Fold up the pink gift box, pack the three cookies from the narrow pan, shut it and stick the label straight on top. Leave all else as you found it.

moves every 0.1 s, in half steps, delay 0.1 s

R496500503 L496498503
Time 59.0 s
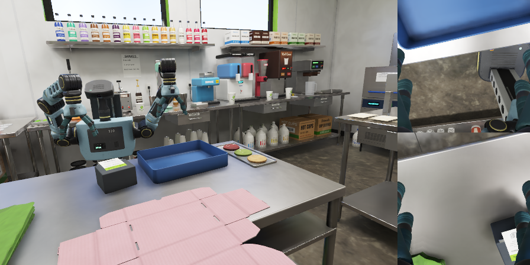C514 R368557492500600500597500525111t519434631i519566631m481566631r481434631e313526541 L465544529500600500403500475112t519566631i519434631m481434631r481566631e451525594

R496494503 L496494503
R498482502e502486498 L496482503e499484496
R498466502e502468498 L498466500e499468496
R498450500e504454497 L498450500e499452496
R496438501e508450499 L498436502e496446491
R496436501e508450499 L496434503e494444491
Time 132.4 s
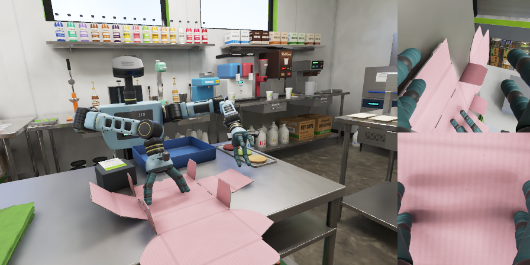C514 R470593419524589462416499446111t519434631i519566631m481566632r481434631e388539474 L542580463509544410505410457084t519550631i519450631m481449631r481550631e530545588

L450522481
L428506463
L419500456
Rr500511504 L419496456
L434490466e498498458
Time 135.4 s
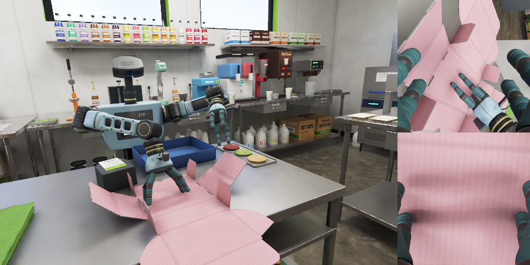C514 R470593419524589462416500446111t519434631i519566631m481566631r481434631e388538474 L516555459502563422470426439084t519550631i519450631m481450631r481550631e527532575

Rm500500501 L457516500527526472500
Rr500513504 L456514502527526472500
L456514502526526475500
L455514500526526475500
L455516500528526474500
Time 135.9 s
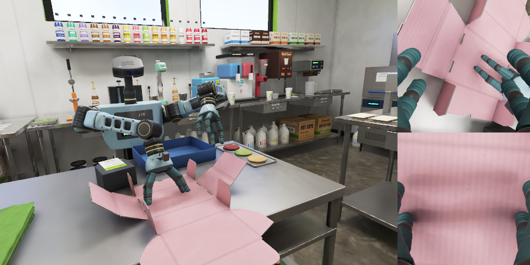C514 R470593419525589462416500446111t519434631i519566631m481566631r481434631e388538474 L507558460502577436445447435084t519550631i519450631m481450631r481550631e523527567

Rm500499500 L455516500527526472500
L457518500527526472500
L457522498525528473500
L460528495526526475500
L462534493528526474500e464482450
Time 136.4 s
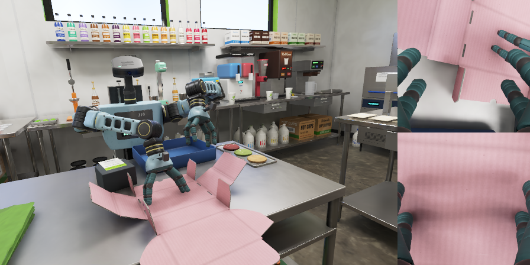C514 R470593419524589462416500446111t519434631i519566631m481566631r481434631e388538474 L498562460508587451425473440084t519550631i519450631m481450631r481550631e518523558

L464536493528526474500
L464536493527526472500
Rm500499500r500513503 L470530493520522478500
L481520495
L491508498505506495500
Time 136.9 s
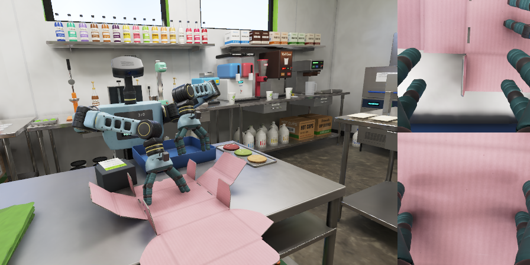C514 R470593419524589462416500446111t519434631i519566631m481566631r481434631e388538474 L491570459517592466412498452084t519550631i519450631m481450631r481550631e511521548

hold
hold
Rr500513505
L498504500t500494500i500505500m500506500r500495500
Rr500514505 L496524501t500487500i500511500m500512500r500489500
L492546501500498500500t500487500i500511500m500512500r500489500
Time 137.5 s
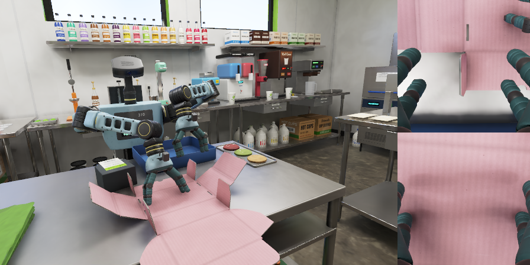C514 R470593419524589462416500446111t519434631i519566631m481566631r481433631e388538474 L491571459517593467411500454079t519547631i519452631m481452631r481548631e511521548

L492566501t500489500i500511500m500511500r500489500
L494572499t500495500i500504500m500505500r500495500
Rm500499501 L496554499t500497500i500505500m500505500r500495500
Lt500499500i500501500m500501500r500499500
Lt500494499i500509499m500509499r500491499
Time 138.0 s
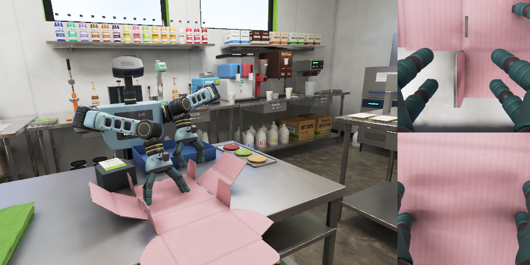C514 R470593419524589462416500446111t519434631i519566631m481566631r481434631e388538474 L489583459518593467412500453054t519534631i519464631m481465631r481536631e512525546

Lt500499500i500503500m500502500r500497500
Lt500495500i500509499m500509499r500491499
Lt500502500i500499500m500498500r500501500
Rr500515505 Lt500502500m500508501r500492501
Lm500512498r500493501
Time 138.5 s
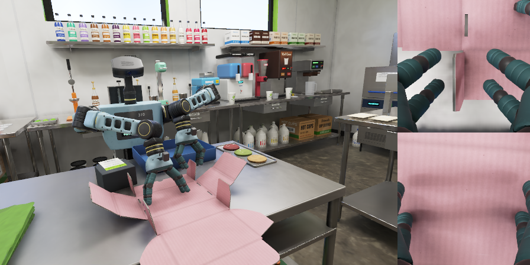C514 R470593419524589462416500446111t519434631i519566631m481566631r481434631e388538474 L489583459517593467412500453045t519531631i519470631m481470631r481530631e512525546

Lm500513497r500492500
Lm500513497r500491500
Rm500499500 Lm500511498r500491499
Lm500509498r500491499
Lm500510498r500491499
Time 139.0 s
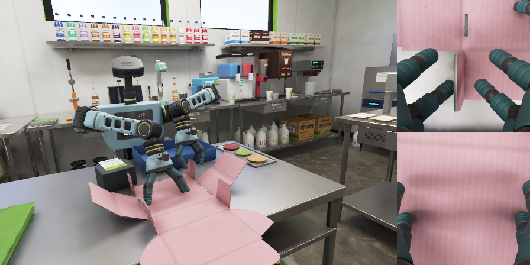C514 R470593419524589462416500446111t519434631i519566631m481566631r481434631e388538474 L489583459517593467412500453049t519533631i519467631m481488628r481518631e512525546

Lm500509497r500491498
Lm500509497r500491498
Lm500509497r500492498
Lm500510496r500491497
Lm500510495r500490497
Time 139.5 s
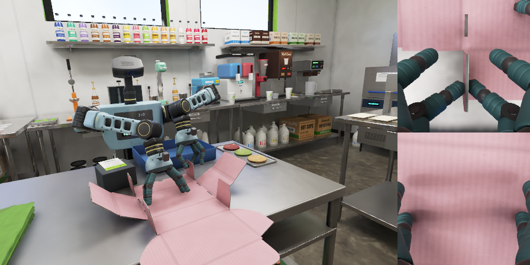C514 R470593419524589462416500446111t519434631i519566631m481566631r481434631e388538474 L489583459517593467412500453049t519533631i519467631m481495627r481510631e512525546

Lm500512494r500489496
Lm500512493r500488495
Lr500487494
hold
L500502500
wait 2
L501498494
Rr500516504 L504492487
L506488478
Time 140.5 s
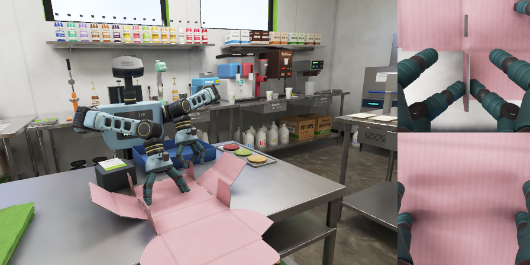C514 R470593419525589462416500446111t519434631i519566631m481566631r481434631e388538474 L490583458517593467412500453049t519533631i519467631m481496627r481510631e512525546

Rm500498501 L512486475
Rm500498501 L515486471
L516486464
L519488460
Rr500515505 L522492455
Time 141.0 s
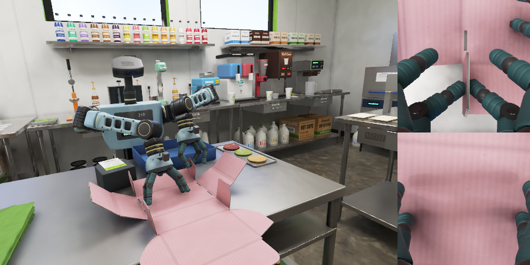C514 R470593419524589462416500446111t519434631i519566631m481566631r481434631e388538474 L492580453517593467412500453049t519533631i519467631m481496627r481510631e509526542

L524500453
L524506453
Rm500498501 L522512455
L522518457
L521524459
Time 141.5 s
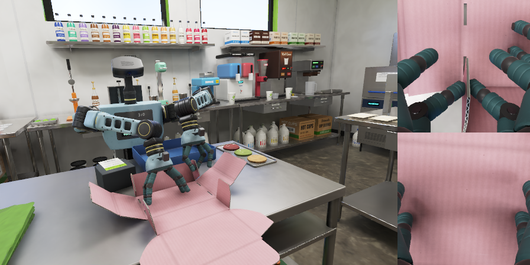C514 R470593419524589462416500446111t519434631i519566631m481566631r481434631e388538474 L497581444517593468412500453049t519533631i519467631m481496627r481510631e505529536

L518528464
L512522475
hold
hold
hold
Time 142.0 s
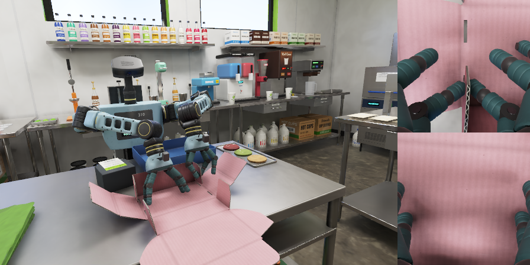C514 R470593419524589462416500446111t519434631i519566631m481566631r481434631e388538474 L500584439517593467412500453049t519533631i519467631m481496627r481510631e502532533

Rr500516505 L499502496
hold
Lm500503499r500497499
Lm500501500r500501500
L504502489495500497500t500502500i500498500m500498500r500502500
L512500475486500492500t500505500i500495500m500496500r500504500
L521502461477500488500t500506500i500494500m500485502r500512500
L528504452471500485500t500501500i500498500m500476503r500521499
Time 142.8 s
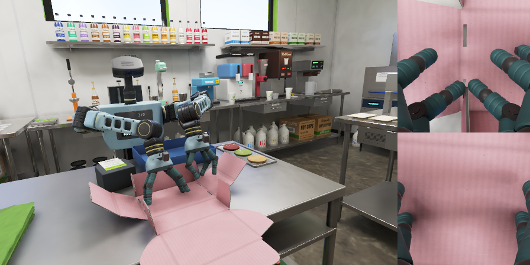C514 R470593419524589462416500446111t519434631i519566631m481566631r481434631e388538474 L501584437520591463412500453055t519536631i519465631m481493627r481514631e502533532

L532508445468500482500t500496500i500503500m500478503r500517500
L534510441466500480500m500485502e492510489
L533512439464500480500m500492501r500504500
L533512439462500481500i500502500
L535514438464500480500
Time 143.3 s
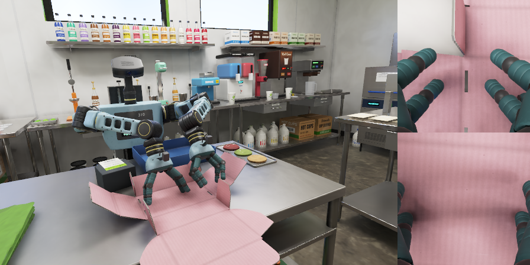C514 R470593419524589462416500446111t519434631i519566631m481566631r481434631e388538474 L508586424531577443412500453051t519533631i519466631m481469631r481532631e501535531

Rm500498500 L535514438464500480500
L529512448470500483500
L516506468480502490500
hold
Rm500498501
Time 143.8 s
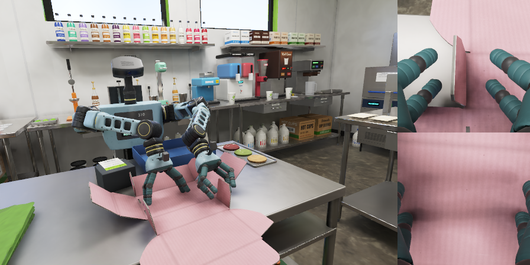C514 R470593419525589462416500446111t519434631i519566631m481566631r481434631e388538474 L514588414538559429412500453050t519533631i519467631m481468631r481533631e498540528

hold
L500502500
Lt500492500i500508500
Lt500489502i500505502
Rm500498501 Lt500488502i500513498
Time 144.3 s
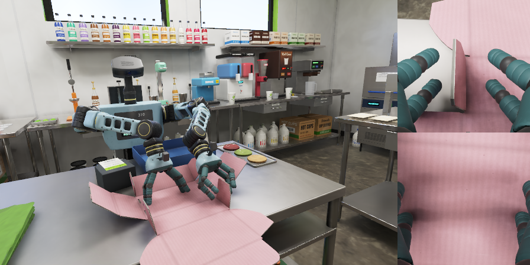C514 R470593419524589462416500446111t519434631i519566631m481566631r481434631e388538474 L514588414538559428412500453039t519527631i519471632m481468631r481533631e499540528

Lt500487500i500514497
Lt500485498i500514497
Lt500488498i500511497
Li500510498
Rm500498501 Li500510498
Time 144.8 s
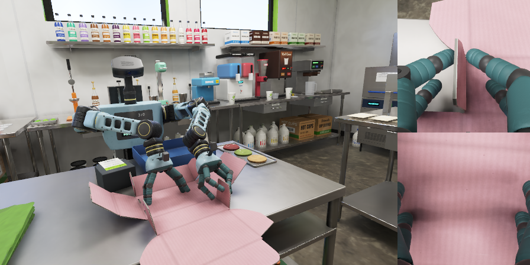C514 R470593419524589462416500446111t519434631i519566631m481566631r481434631e388538474 L514588414538559428412500453004t519508631i519488628m481468631r481533631e499540528

Rr500517505 Li500510497
Lt500498500i500510497
Lt500497499i500511495
Lt500495499i500512494
Lt500493498
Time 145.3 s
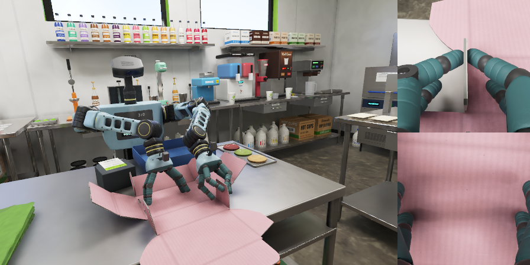C514 R470593419524589462416500446111t519434631i519566631m481566631r481434631e388538474 L514588414538559428412500453000t519509632i519494628m481468631r481533631e499540528

Lt500491496
Lt500489495
L496498503502500502500
L489490508507500503500
L483484515511500506500
L480478522514500508500
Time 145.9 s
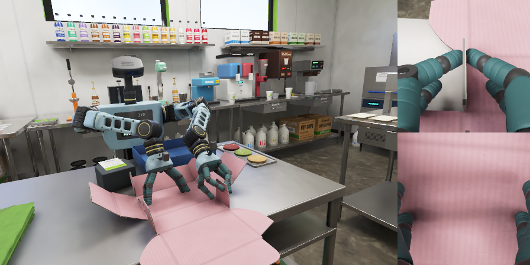C514 R470593419524589462416500446111t519434631i519566631m481566631r481434631e388538474 L513587414537560430412500453000t519507631i519493628m481468631r481533631e499539528

L479478530516500509500
L477478539518500509500
L476480543520500510500
L472484546523500512500
L474490548523500512500
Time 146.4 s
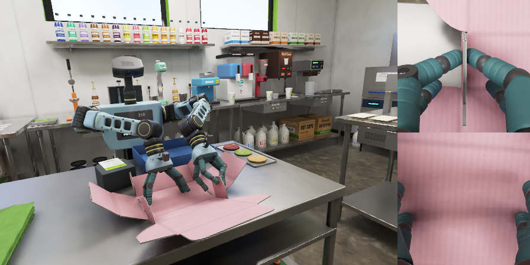C514 R470593419524589462416500446111t519434631i519566631m481566631r481434631e388538474 L509583421533571438412500453000t519507631i519493628m481468631r481533631e501534531

L474496548523500512500
L474504546523500512500
L476508543523500512500
Rr500517504 L477514539522500510500
L480520536520500510500
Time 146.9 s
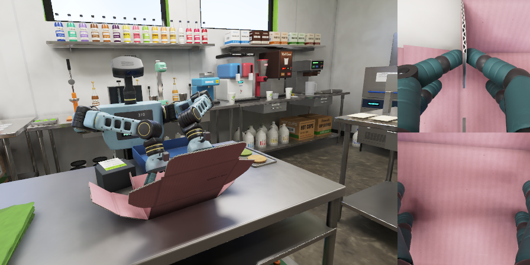C514 R470593419524589462416500446111t519434631i519566631m481566631r481434631e388538474 L504583431526583450412500453000t519507631i519493628m481468631r481533631e503532534

L482524532520500510500
L483526530520500510500
L488522521516500509500
Rr500516505 L492516512
L497508505
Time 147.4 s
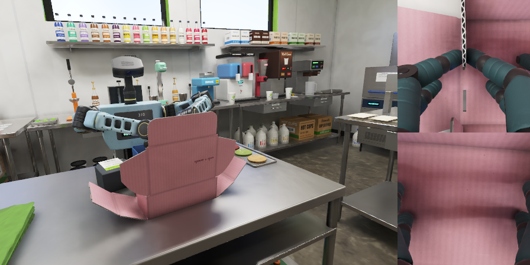C514 R470593419524589462416500446111t519434631i519566631m481566631r481434631e388538474 L501588437520590461412500453000t519507631i519493628m481468631r481533631e503533533

hold
Rm500497501
hold
Rt500506500i500494500m500493501r500516503
Rt500512500i500488500m500488500r500515501 L498506502
R496508501t500512500m500487501r500514501 L499510504
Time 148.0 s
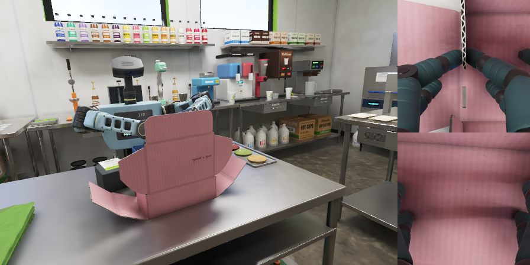C514 R470593419524589462416500446109t519438631i519563632m481566631r481434630e388538474 L500588437519590462412499453000t519507631i519493628m481468631r481533631e504533533

R491478508499504504500t500511500i500490499m500486501r500516502
R483440517503508504500t500511500i500490500m500485502r500519503
R474408523504512501500t500511500i500489500m500487501r500517502
R466392527506514501500t500511500i500489500m500488500r500513500 Lt499500500
R455398521507510503500t500511500i500489500m500489500r500512500
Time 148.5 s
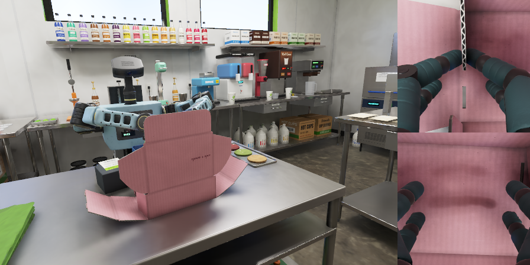C514 R467583422521590462413499450073t519457631i519546632m481548632r481452631e385531475 L500589438519590462412499453000t519507631i519493628m481468631r481533631e504533534

R441408513507506503500t500511500i500489500m500489500r500512500 Lt498499499
R427430503507502503500t500505500i500490500m500489500r500512500 Lt498496498
R418452497507500503500t500504500i500495500m500496500r500505500 L498502502t499492497
R411474490i500496500m500495500r500505500 Lt500489496
R410492486505500503500t500503499i500496499m500496499
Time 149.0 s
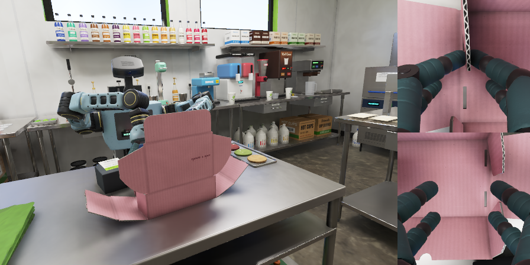C514 R454568423519592465412500453049t519468631i519533632m481535632r481466631e372523473 L500589438519591462412499453000t518510631i519496627m481468631r481533631e504533534

R435520490t500507498i500490498m500490498r500510498
R467546496t500499500i500499500m500498500r500501500
R490564502
R501568504
R501548504t500499500i500502500 Lt501498499
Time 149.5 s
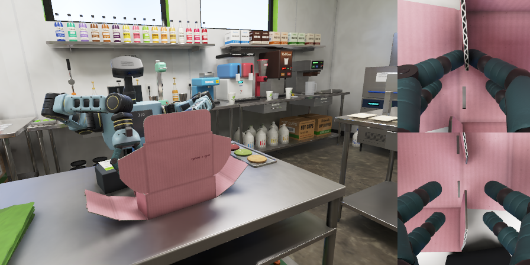C514 R444575421518593467412500453044t519469631i519530631m481530631r481470631e364525470 L500589438519591462412499453000t518509631i519495627m481468631r481533631e504533534

Lt501496499
R498508502 Lt501494498
Lt501490496
Lt500488495
Lt500485494
